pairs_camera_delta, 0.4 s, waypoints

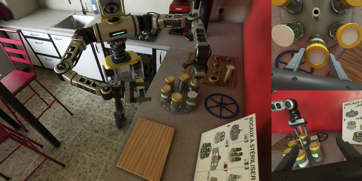R 62 5 841, 100 -3 5, 5 72 -69, 95. L 361 -55 976, 10 68 73, 13 -73 67, 58. Base. Camera 1725, -10 -68 -73

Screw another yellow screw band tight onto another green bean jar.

R: position x=-29 y=+19 z=-19 rotation rx=+0.4 ry=+2.2 rz=+1.8 | L: position x=+2 y=+13 z=+14 grip=-13 | base forward=+0 left=+0 turn_left=+0.0
